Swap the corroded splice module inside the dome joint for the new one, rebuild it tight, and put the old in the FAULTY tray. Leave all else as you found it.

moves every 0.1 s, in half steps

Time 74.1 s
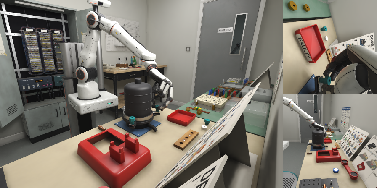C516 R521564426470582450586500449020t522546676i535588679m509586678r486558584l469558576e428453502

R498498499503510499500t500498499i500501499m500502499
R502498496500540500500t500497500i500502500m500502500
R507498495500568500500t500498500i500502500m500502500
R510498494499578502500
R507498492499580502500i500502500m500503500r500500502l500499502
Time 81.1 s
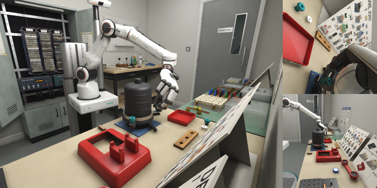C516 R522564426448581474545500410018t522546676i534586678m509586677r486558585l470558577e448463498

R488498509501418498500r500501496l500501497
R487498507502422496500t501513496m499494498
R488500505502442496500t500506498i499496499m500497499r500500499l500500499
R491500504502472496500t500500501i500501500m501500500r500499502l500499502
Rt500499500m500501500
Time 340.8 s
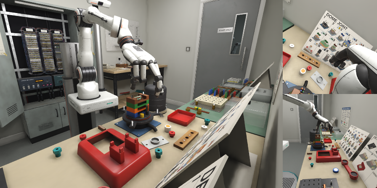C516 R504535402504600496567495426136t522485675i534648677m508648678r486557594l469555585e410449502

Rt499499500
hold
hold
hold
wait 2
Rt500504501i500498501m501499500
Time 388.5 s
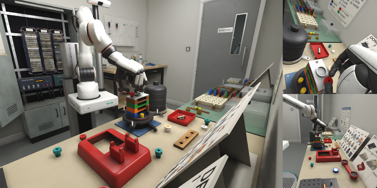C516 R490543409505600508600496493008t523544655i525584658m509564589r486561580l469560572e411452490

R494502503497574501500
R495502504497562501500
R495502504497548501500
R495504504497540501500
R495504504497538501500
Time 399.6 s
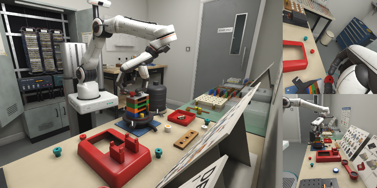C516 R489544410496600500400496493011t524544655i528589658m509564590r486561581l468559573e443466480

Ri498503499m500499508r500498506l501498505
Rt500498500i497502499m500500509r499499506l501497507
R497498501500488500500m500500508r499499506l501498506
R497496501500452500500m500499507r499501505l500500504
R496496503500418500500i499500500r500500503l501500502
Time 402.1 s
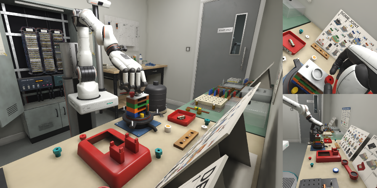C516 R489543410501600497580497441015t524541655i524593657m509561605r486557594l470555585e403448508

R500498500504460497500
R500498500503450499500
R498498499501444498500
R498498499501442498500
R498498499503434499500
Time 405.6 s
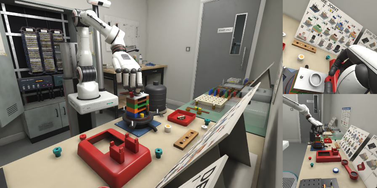C516 R489544410502600497545497411008t525546654i526587657m509563594r486560584l469558576e402448511

R495504504499538502500i502484492
R496504503499540502500
R496504503501554503500t500513494i503483491m500501499r499500498l500500499
R496502503499568502500
R496502503499578502500t501515493i504482490m500501498r499501498l500501498
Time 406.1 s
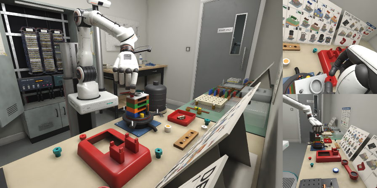C516 R489544410500600497507497400008t525546654i525587657m509563593r486560582l469558575e408449507

R496502503499584502500
R496502503499590502500t501516493i504481490r500501499
R499500502501594503500
R499500502501594503500t500517493i502480489m500500499r500501499
R499500502501596503500
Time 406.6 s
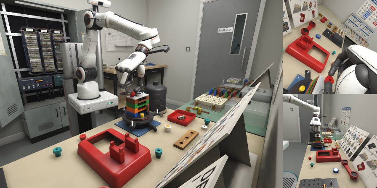C516 R489544410498600497425496434008t525546655i525587657m509564591r486561581l469559574e429455494

R499500502502596501500
R499500502502596501500
R499502502500568500500t500518492m500500499r500500499l500500499
Rt501516492i504481489
R498500504502504501500t501507497i502491496
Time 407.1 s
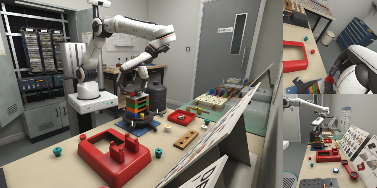C516 R489544410497600499400497493008t524546655i525587657m509564590r486561580l468559573e443466480

R498498504502500501500t501500500i500500501m500500501r500500501l500500501
Rt500499500i500501500
R499498502t500498500i500502500
Rt499497500i499503499l501500500
Rt500495500i499504500
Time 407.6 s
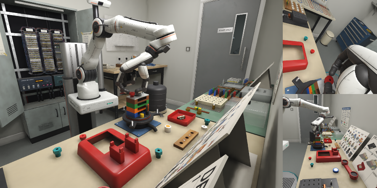C516 R489544410496600500400496493011t525544655i525589657m509564591r486561581l468559574e443466480

Rt499497500i499505499m500499506r500497504l502497504
Rm500500508r500497505l500499505
R497498501i500501499m500500509r500496506l501498507
R497498501500472500500m500499508r500499508l501499505
R497496501500434500500m500499506l501498504
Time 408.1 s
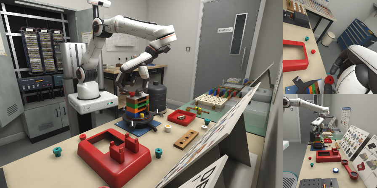C516 R489544410496600500401496485016t524541655i524593656m509563601r486556588l469556581e442465482

R496494503500412500500m500499504r500501505l501499503
R496494503501402498500
R496496503499402497500l501500502
R496498503499404497500m499500501r500500501
R496498503499406497500l500500501
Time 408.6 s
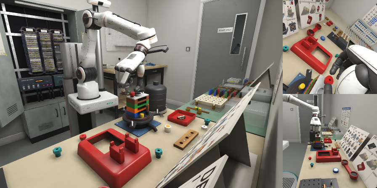C516 R489544410497600498447497415015t524541655i524593656m509562605r486557594l470555584e422452498

R496498503499406497500
R496498503499410497500
R496498503500416496500
R497496501500434496500
R497496501498452495500
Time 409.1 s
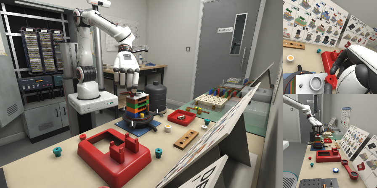C516 R489544410499600498523498403015t524541655i524593656m508562605r486557594l470555585e404448509

R498496499499460497500
R497498501499462497500
R498498499499462497500
R496498498499462497500
R496498498501462498500
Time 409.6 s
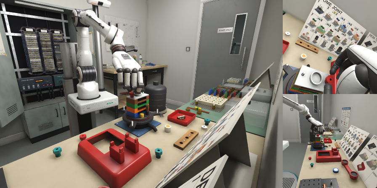C516 R489544410501600497557497418015t524541655i524593656m508562605r486557594l470555585e402448511

R497498501501462498500
R498498499501462498500
R498498499501464498500
R498500499501464498500
R498500499501460498500
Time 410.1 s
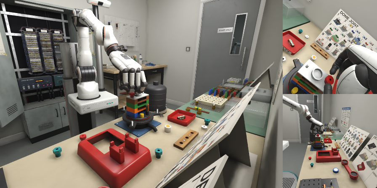C516 R489544410501600497580497440015t524541655i524593656m508562605r486557594l470555585e403448508

R500498500502454496500
R500498500502450496500
R498498499503446499500
R498498499503442499500
R498500499503432499500
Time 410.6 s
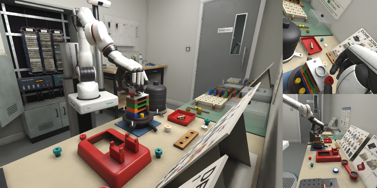C516 R489543410503600498599497488015t524541655i524593656m508562605r486557594l470555585e408450498

R498500499503420499500
R500500500504414500500
R498502499504408500500
R498504499504414502500t500504500i500496500
R498504499504454502500t500505500i500495500
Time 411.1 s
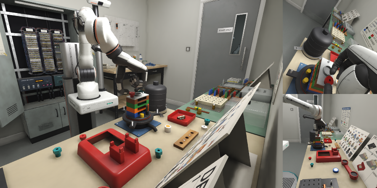C516 R489544410503600500578497562014t524541655i524592657m508562605r486557594l470555585e419459475

R499502502504486502500
Ri501495500
R499500502502502501500t500501500i501495500
Rt500497500i501495500
R497500501500514500500t500502498i500496498r500500499l501500499
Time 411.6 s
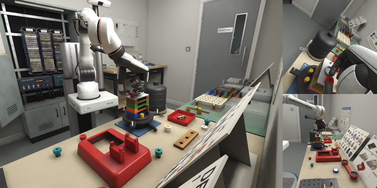C516 R489544410503600502575497566008t524545655i525587657m508562605r486557594l470555585e421460473

R497500501499550502500m500500498r500500497l501501498
R496500503499582502500t500505499i500496498m500500497l500501497
R496498503498592499500t501504499m500500496r500501497
R496500503496588498500t501505499r500501498l500500498
R496500503496580498500i501495498m500500498r500501498
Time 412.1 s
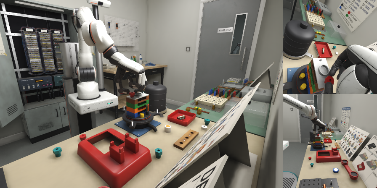C516 R489544410502600502599497513008t524545654i525586657m509562602r486558591l469556582e411452491

R495500504496568498500t501506498m500500498r500500498l501500498
R496500503496558500500
R496500503497552501500t502506498i501493497m500500498r500500498
R496502503497550501500
R495502504497546501500t502507498i501491497m500501498r499501498l500501499
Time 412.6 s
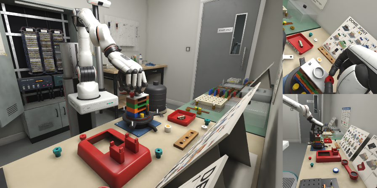C516 R489544410503600499588497452007t524545654i525587657m509562598r486558588l470556580e405449505

R495502504497540501500
R495502504497536501500t501508497i502490496r500501498l500501498
R496502503499536502500
R498502504499536502500t501509496i502489494m500500498
R498504504499536502500
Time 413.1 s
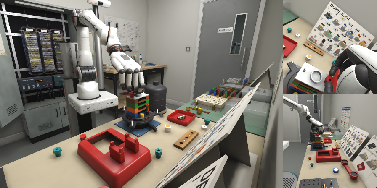C516 R489544410502600498565497424008t524546654i525587657m509563597r486559586l469558577e402448510

R497504505499536502500t501510496i502487494r499500499l501500499
R496502503499540502500
R496502503499540502500t502511496i503486494m500500499r499501498
R496502503499538502500
R498502504499538502500t502513495i503485493m500500498r500501498l500500499
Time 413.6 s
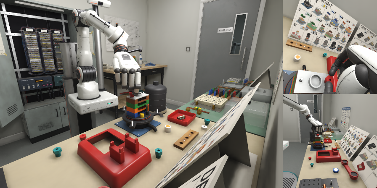C516 R489544410501600497534497406007t525546654i526587657m509563595r485559584l470558576e403448511

R498504504499544502500
R498502504499562502500t502514494i502484492r500501498l500501498
R498502504499578502500
R499502502499586502500t502515494i502483491m500501498
R499502502499592502500
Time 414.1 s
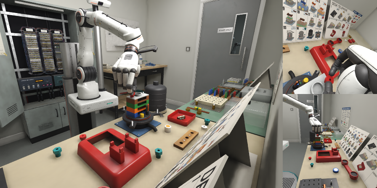C516 R489544410500600497474497403007t525546654i525587657m509563593r486560582l469559574e413450504

R499502502500594504500t502516493i503482490r500501499l501500499
R499500502500594504500
R500500500501598503500t501517492i503481490m500500499r500501498
R498500499501598503500
R498500499501596503500t502518492i504480489m500500498l500501499
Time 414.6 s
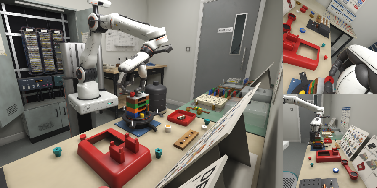C516 R489544410497600498408496460008t525546655i525587657m509564591r486561581l469559573e437460487

R499500502500574500500
R499500502500538500500
Rt501510495i502488494
R497498501t500501500i500499500m500500501
Rt500499500i500501500
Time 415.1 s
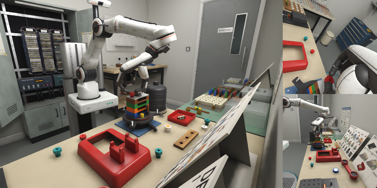C516 R489544410496600499400496493008t525546655i525587657m509564589r486561580l469560573e443466480

Rt500498500i500502500
Rt500497500i500503500
Rt500497500i500503500
Rt499497500i499505500m500499505r500499502l501497503
Ri499503499m500498510r500500505l500499505
Rm500498510r500497508l500499506
R497498501500482500500t500499500i500500499m500500508r500499504l500499503
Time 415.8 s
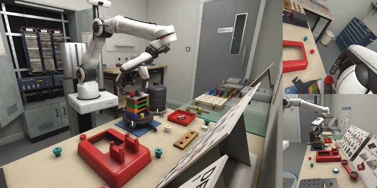C516 R489544410496600499400496493014t524541655i524593657m509561599r486560585l469558577e443466480

R497496501501446498500m500500505r500496506l502497505
R496494503501416498500r500498505l502497505
R496494503500404500500m500500503
R496496503498402499500i500499500r500500503l500500502
R498498504499404497500r500501502l500501502
